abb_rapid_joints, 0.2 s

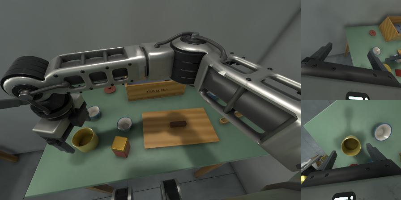R joints 87 -15 -90 84 -95 86 24, 311 179 79, 2 8 -100, 97 -26 0, 92. L joints 3 38 35 128 -114 94 -12, 411 365 160, 71 -28 -64, -37 -93 0, 110. Torso joints 326. Base. Head -9 49. Camera 117 -12 417, 65 -10 -75, -15 -99 0
T_ROB_R: MoveAbsJ [86.7,-15.1,-89.7,84.0,-95.4,86.4,24.1], vmax, fine, tool0;
T_ROB_R: g_MoveTo 92.4;
T_ROB_L: MoveAbsJ [2.9,37.9,35.0,127.8,-113.6,94.2,-12.1], vmax, fine, tool0;
T_ROB_L: g_MoveTo 110.0;
Set_torso [326.3];
Set_base [0.0,0.0,0.0];
Set_head [-8.5,48.8];

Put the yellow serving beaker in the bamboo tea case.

T_ROB_R: MoveAbsJ [85.0,-14.9,-91.7,84.0,-96.8,84.6,24.1], vmax, fine, tool0;
Set_base [-0.2,0.0,0.0];
